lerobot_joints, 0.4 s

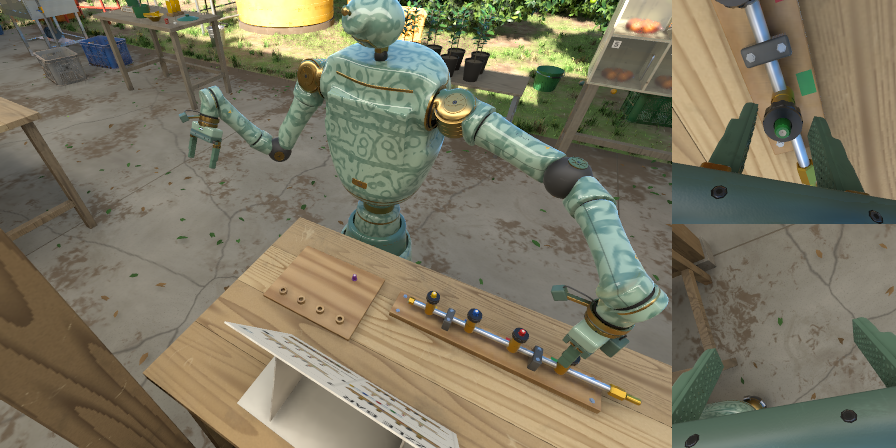R joints 23 19 44 118 132 165 76, 409 -501 142, 48 0 -88, 0 -100 0, 110. L joints 61 79 -58 53 118 -99 -111, 387 700 103, 0 0 -100, -92 40 0, 44. Torso joints 311. Base. Camera 967 520 791, -59 -45 -67, -60 80 0
{"right_j1.pos": 22.8, "right_j2.pos": 19.0, "right_j3.pos": 44.0, "right_j4.pos": 118.3, "right_j5.pos": 131.9, "right_j6.pos": 164.8, "right_j7.pos": 76.4, "right_grip.pos": 100, "left_j1.pos": 60.7, "left_j2.pos": 78.7, "left_j3.pos": -57.6, "left_j4.pos": 52.8, "left_j5.pos": 117.7, "left_j6.pos": -99.2, "left_j7.pos": -110.6, "left_grip.pos": 40, "t1.pos": 311.4, "forward.pos": 0.0, "left.pos": 0.0, "turn_left.pos": 0.0}

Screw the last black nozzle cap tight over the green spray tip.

{"right_j1.pos": 22.8, "right_j2.pos": 19.0, "right_j3.pos": 44.0, "right_j4.pos": 118.3, "right_j5.pos": 131.9, "right_j6.pos": 164.8, "right_j7.pos": 76.4, "right_grip.pos": 100, "left_j1.pos": 61.7, "left_j2.pos": 79.3, "left_j3.pos": -57.1, "left_j4.pos": 53.7, "left_j5.pos": 118.1, "left_j6.pos": -101.1, "left_j7.pos": -109.5, "left_grip.pos": 40, "t1.pos": 311.5, "forward.pos": 0.1, "left.pos": 0.0, "turn_left.pos": 0.0}
